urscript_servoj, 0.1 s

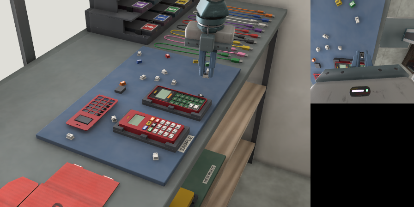R joints 41 34 49 116 -37 47 -67, 505 -22 69, 0 -1 -100, -99 -11 0, 12. Torso joints 482. Camera 302 816 556, 31 -76 -57, -92 -38 0
servoj([0.7191, 0.5978, 0.8553, 2.0205, -0.6412, 0.8133, -1.1615])
rq_move(227)
set_torso([0.482])

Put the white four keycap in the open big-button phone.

servoj([0.7003, 0.6758, 0.9753, 1.9977, -0.7447, 0.8757, -1.4591])
rq_move(236)
